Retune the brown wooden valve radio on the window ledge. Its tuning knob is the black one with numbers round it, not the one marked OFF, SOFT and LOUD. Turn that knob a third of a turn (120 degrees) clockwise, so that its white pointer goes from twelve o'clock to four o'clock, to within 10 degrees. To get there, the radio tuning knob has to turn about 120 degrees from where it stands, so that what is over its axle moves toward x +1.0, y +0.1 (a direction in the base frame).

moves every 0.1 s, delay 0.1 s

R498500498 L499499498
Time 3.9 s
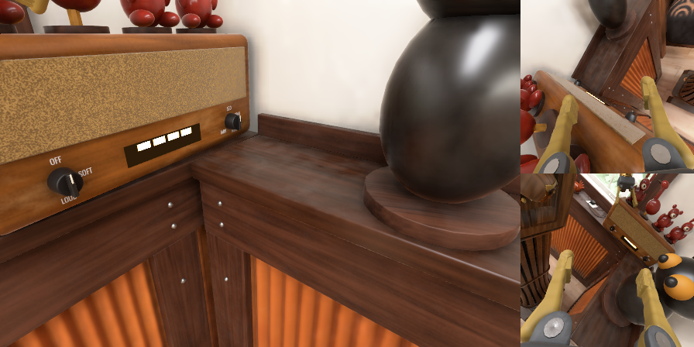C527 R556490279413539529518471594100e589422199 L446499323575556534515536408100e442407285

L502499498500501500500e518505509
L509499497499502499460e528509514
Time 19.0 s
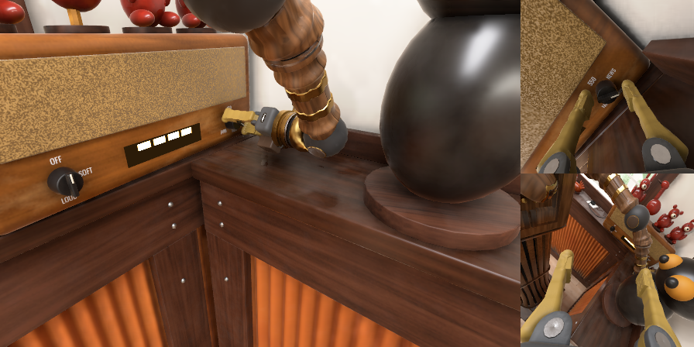C527 R556490279413539529518471594100e589422199 L486544400427508568558560555048e492488311

L494503490497500500500
L496501489495500498500
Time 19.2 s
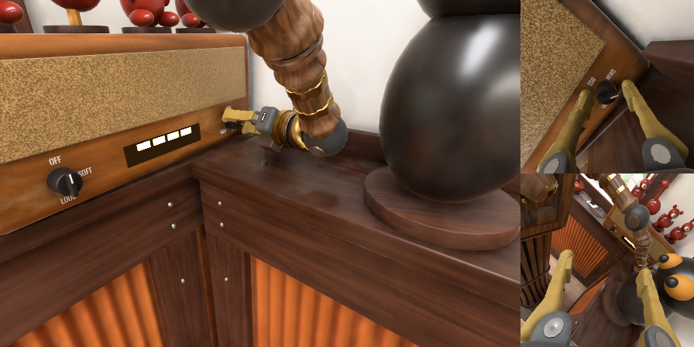C527 R556490279413539529518471594100e589422199 L486543400427508568558560555048e491488311

L501498487493500494500
L506493485490500490500e496491504
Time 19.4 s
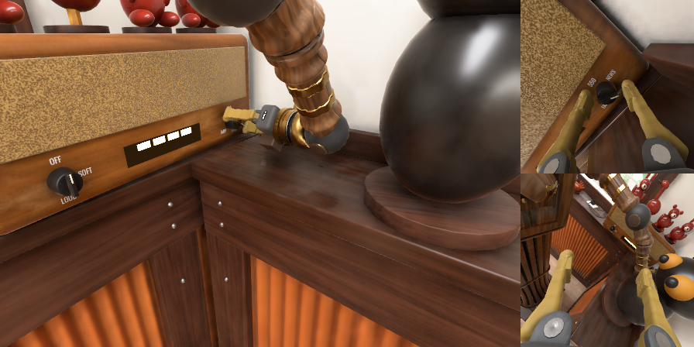C527 R556490279413539529518471594100e589422199 L487543400427510568559559555048e492487311

L510485482488500486500
L513477478486500483500
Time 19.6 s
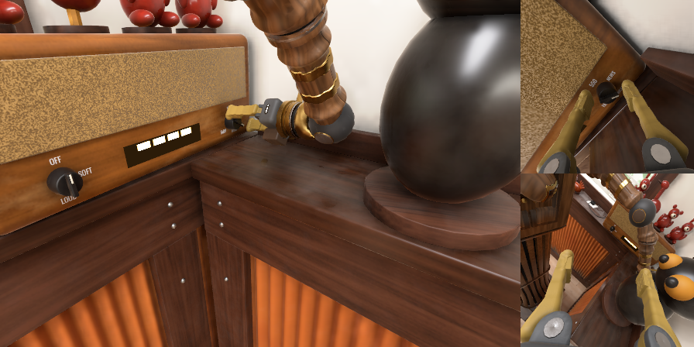C527 R556490279413539529518471594100e589422199 L489541399428518567563557552048e492482312

L515469474486500481500
L515466470486500481500
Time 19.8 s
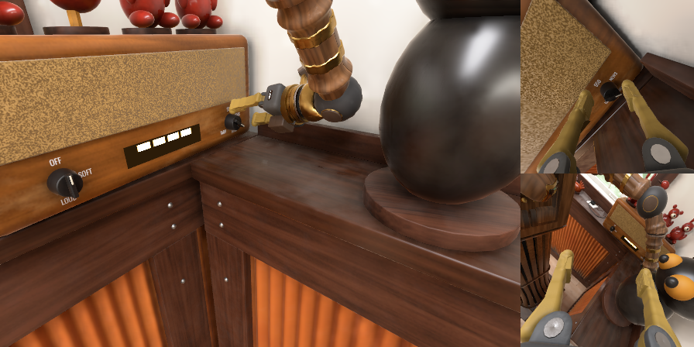C527 R556490279413539529518471594100e589422199 L491537397430529566569554549048e490473312

L514469472489500484500
L510477478492499488500
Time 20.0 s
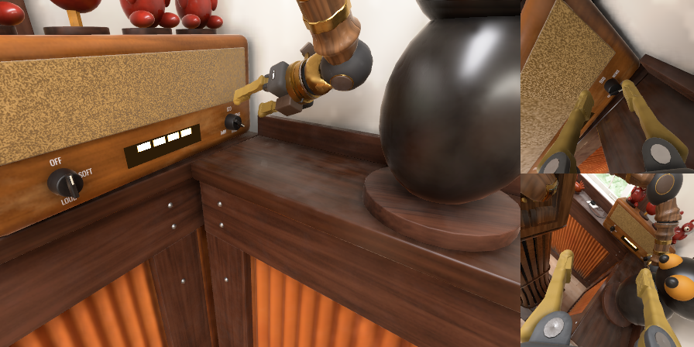C527 R556490279413539529518471594100e589422199 L494532393434541563574550545048e488461312

L505486486
hold
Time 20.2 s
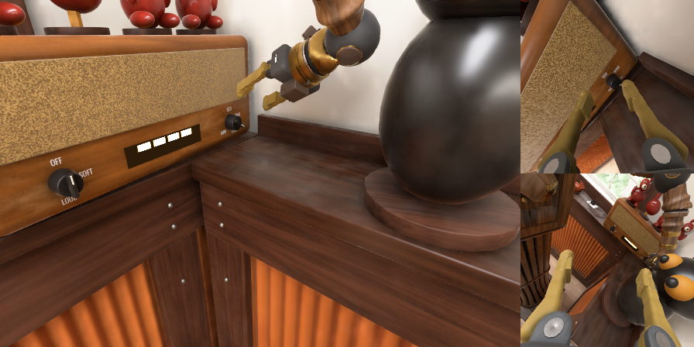C526 R556490279413539529518471594100e589422199 L496528389437548561577547543048e486453311

hold
hold
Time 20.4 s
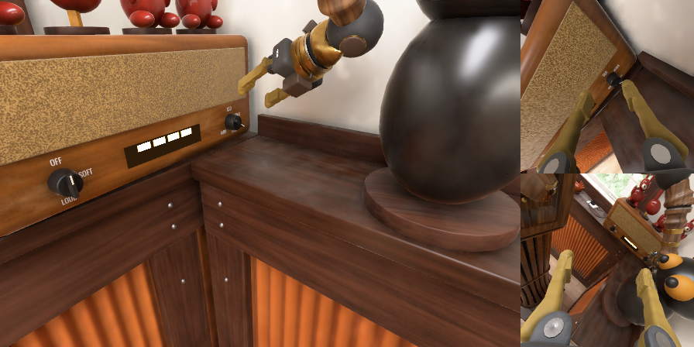C527 R556490279413539529518471594100e589422199 L497527389438550560578546543048e485451310

hold
hold
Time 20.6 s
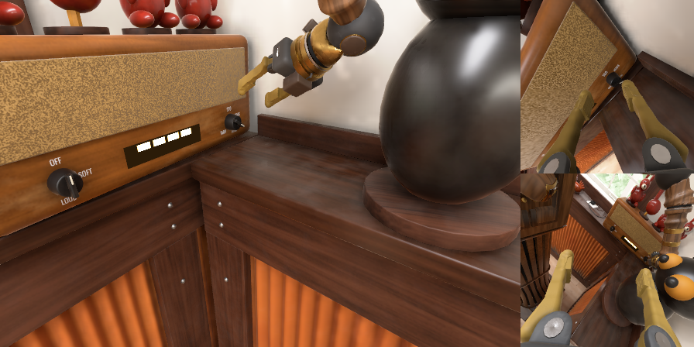C527 R556490279413539529518471594100e589422199 L497527389437550560578546543048e485451310

hold
hold
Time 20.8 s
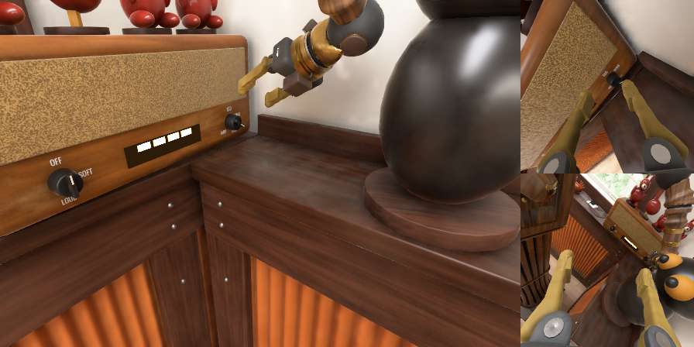C527 R556490279413539529518471594100e589422199 L497527389437550560578546543048e485451310

hold
hold
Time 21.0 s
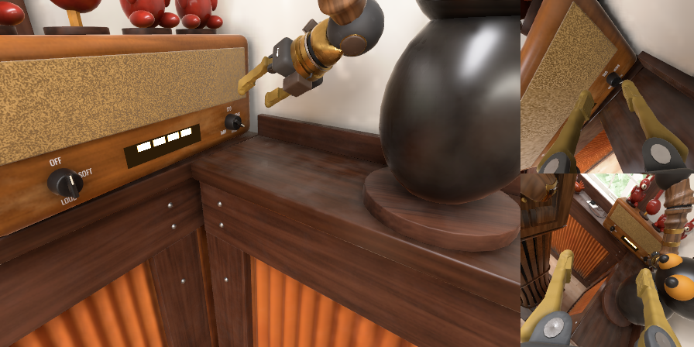C527 R556490279413539529518471594100e589422199 L497527389437550560578546543048e485451310

hold
hold
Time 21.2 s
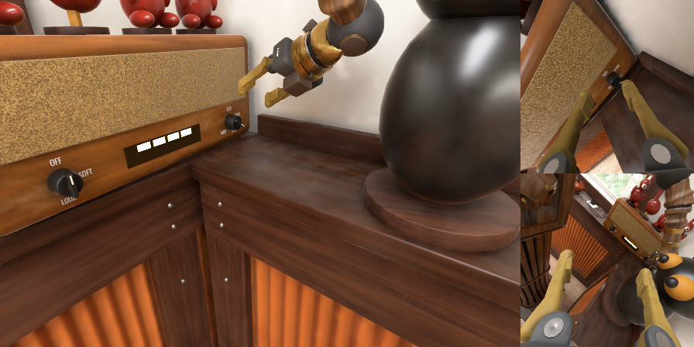C527 R556490279413539529518471594100e589422199 L497527389437550560578546543048e485451310

done
